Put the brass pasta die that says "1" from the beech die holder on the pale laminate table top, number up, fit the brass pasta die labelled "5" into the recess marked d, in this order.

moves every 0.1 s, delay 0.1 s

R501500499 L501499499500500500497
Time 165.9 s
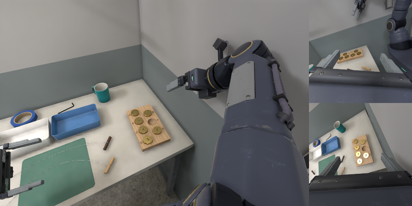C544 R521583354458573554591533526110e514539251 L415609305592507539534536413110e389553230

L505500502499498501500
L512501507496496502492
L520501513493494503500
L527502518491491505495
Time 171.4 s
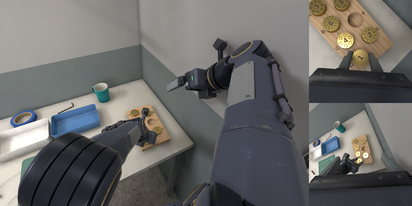C544 R521583354458573554591533526110e514539251 L490656356517588544593500464044e473552272

L499500499500500500500
hold
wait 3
L500494499
L500488499
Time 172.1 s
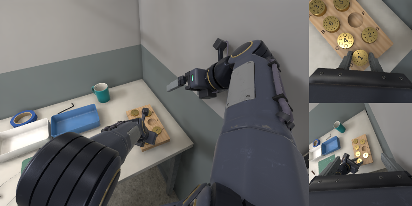C544 R521583354458573554591533526110e513539251 L490656355517588544593500464044e473552272

L500481499
L499478499e497492490
L500484498e496494493
L500493499
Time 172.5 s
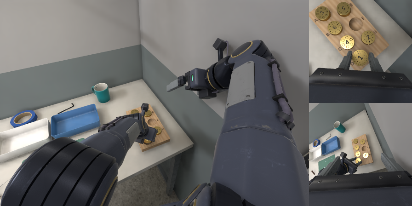C544 R521583354458573554591533526110e513539251 L490649355517588544593500464044e473550268

hold
hold
L488498500500498500500
L476498502500497500500
L462498505501496500500
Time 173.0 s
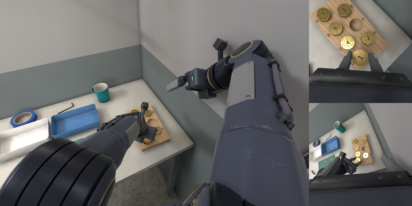C544 R521583354458573554591533526110e513539251 L488648356516588544594500465044e472549268

L455498506501495500500
L451499505500495500500
L454502505500495500500
L471514503500496500500
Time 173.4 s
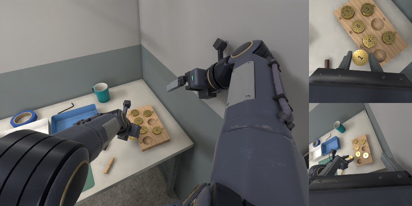C544 R521583354458573554591533526110e514539251 L470648358513588546596500472044e462547270

L489524500
L499523498
L501516498
L500507499
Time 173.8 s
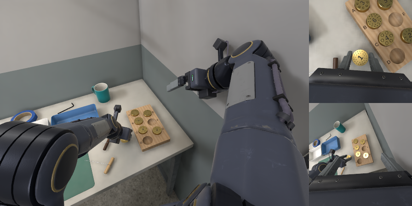C544 R521583354458573554591533526110e514539251 L462656359511588546597500475044e457550276

hold
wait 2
L500500499500500500512
hold
hold
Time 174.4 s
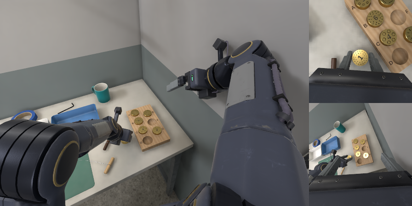C544 R521583354458573554591533526110e514539251 L462658359512588546597500475044e457550278

hold
hold
hold
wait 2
L500495498
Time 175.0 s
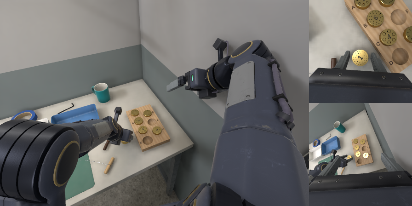C544 R521583354458573554591533526110e514539251 L462658359512588546597500475056e457551278

L500490498
L500484499
L501479501
L505478507
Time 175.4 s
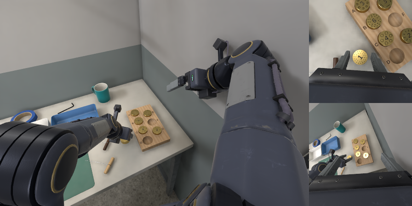C544 R521583354458573554591533526110e514539251 L462654359512588546597500475056e457549275

L511480515
L518486525501500500500
L523491533502500499500
L526495537503500499500
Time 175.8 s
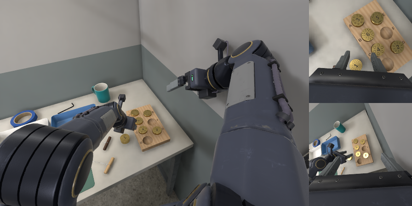C544 R521583354458573554591533526110e514539251 L468647368512588547597500475056e463550275

L527498539503501499500
L526499538503501499500
L525501537
L523504533502500500500
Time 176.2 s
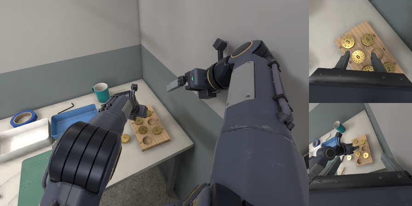C544 R521583354458573554591533526110e513539251 L479646385513586550597500474056e470560284

L520507528502500500500
L514507519
L508505512
L504502506
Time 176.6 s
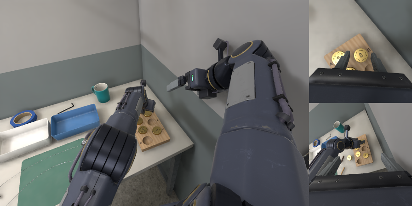C544 R521583354458573554591533526110e513539250 L487649396513585551597500474056e475573292

L501500501
hold
hold
L500506499
L500512498
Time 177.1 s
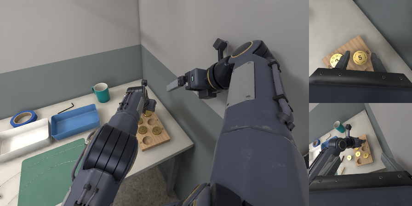C544 R521583354458573554591533526110e513539250 L488650397513585551597500474056e475575293

L499514498
L499510498
L499506499
L500501499
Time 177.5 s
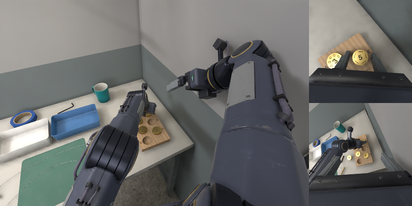C544 R521583354458573554591533526110e513539250 L488655397513585551597500474056e475576294

hold
L500499499500500500460
L499499499500500500460
L499499499501500500460
hold
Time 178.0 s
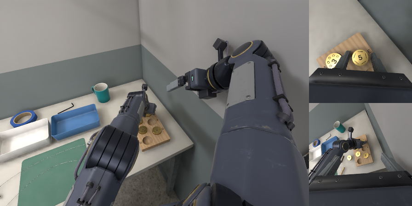C544 R521583354458573554591533526110e513539250 L488656397513585551597500474056e475577294

hold
L500498499500500500460
L500498499500500499490
L500498499500500499490
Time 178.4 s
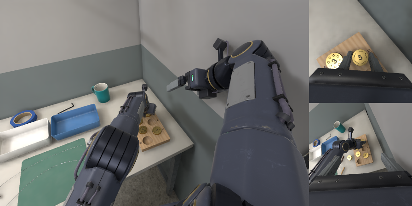C544 R521583354458573554591533526110e513539250 L488656397513585551597500474044e475577294

L499498499500500500490
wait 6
L500498498
L500497498
hold
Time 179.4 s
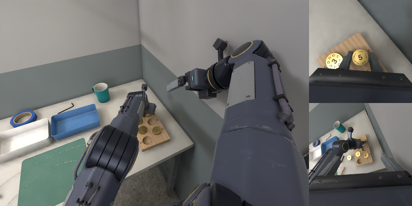C544 R521583354458573554591533526110e513539250 L488656397514585551597500474044e475577294

hold
hold
L499493499
L499487499
L500480499
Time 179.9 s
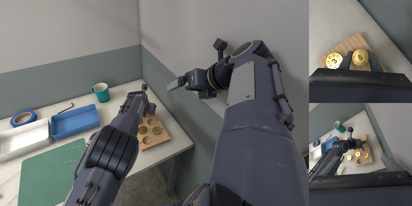C544 R521583354458573554591533526110e513539250 L488655397514585551597500474044e475576294

L500479498
L500485498
hold
hold
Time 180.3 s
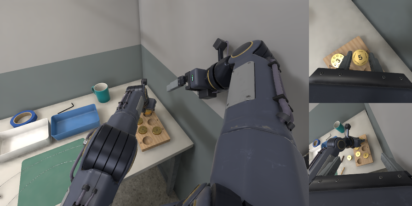C544 R521583354458573554591533526110e513539250 L488648397514585551597500474044e475574292

hold
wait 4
L500497488
L501496475
L501496462500501500500
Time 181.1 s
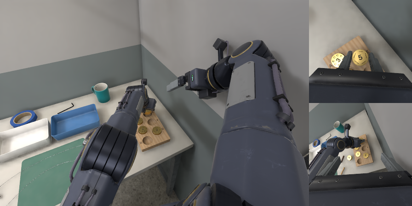C544 R521583354458573554591533526110e513539250 L488648395514585551597500474044e475572291

L501497453500502500500
L501499448
L502501446500501500500
L502503448500502500500
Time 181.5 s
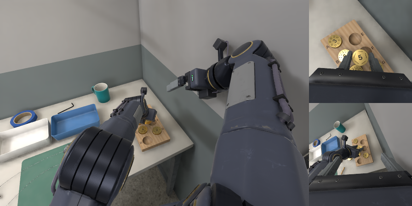C544 R521583354458573554591533526110e514539250 L489647377515584551596500473044e476559279

L501504454
L501504466499501500500
L501503476
L500501487
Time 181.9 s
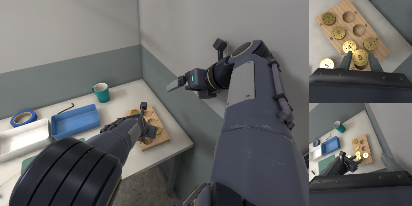C544 R521583354458573554591533526110e514539251 L490649358516584551596500470044e474550268

hold
hold
hold
hold
L499503500
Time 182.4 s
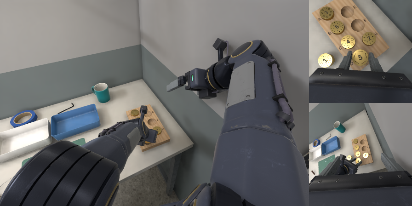C544 R521583354458573554591533526110e514539251 L490650355516585551596500470044e473549266

L499508500
L499508499
L499506499
L499502499
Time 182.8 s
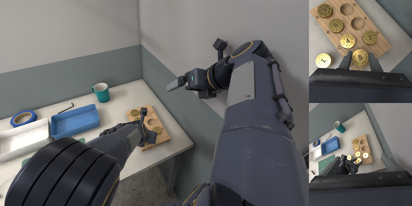C544 R521583354458573554591533526110e513539251 L489653355516585551596500470044e473550268

hold
hold
hold
L500503499
L500507499
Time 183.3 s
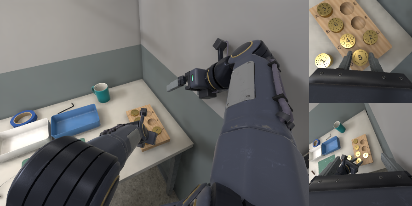C544 R521583354458573554591533526110e513539251 L489653356516585550596500470044e473550269

L499506499
L499501499
hold
hold
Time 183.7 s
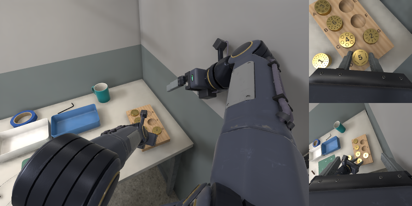C544 R521583354458573554591533526110e514539251 L489656356516585550596500470044e473551271

L500499499501500500512
hold
hold
hold
L499498498
